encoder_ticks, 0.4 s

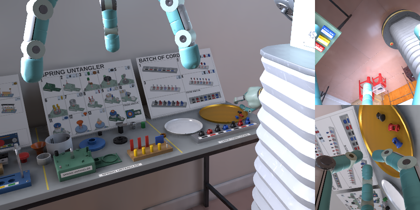R joints -52 0 42 115 -20 -40 -48, 14 -616 85, 24 -85 -47, 59 51 -62, 18, tips 0 -17 146, 15 9 147, -15 9 147. L joints 122 37 -109 79 -105 118 -91, 538 261 496, 0 0 -100, 0 -100 0, 142, tips 0 82 147, 71 -41 147, -71 -41 147. Torso joints 470. Base. Camera 536 581 553, -12 -93 -34, -99 15 -5
1453,2048,2531,3357,1825,1596,1505,18,0,-17,146,15,9,147,-15,9,147,3441,2470,805,2952,851,3393,1017,142,0,82,147,71,-41,147,-71,-41,147,470,0,0,2048

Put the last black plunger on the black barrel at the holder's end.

1452,2206,2658,3323,2429,1366,1751,18,0,-17,146,15,8,147,-15,9,147,3441,2470,805,2951,851,3393,1017,142,0,82,147,71,-41,147,-71,-41,147,470,0,0,2048
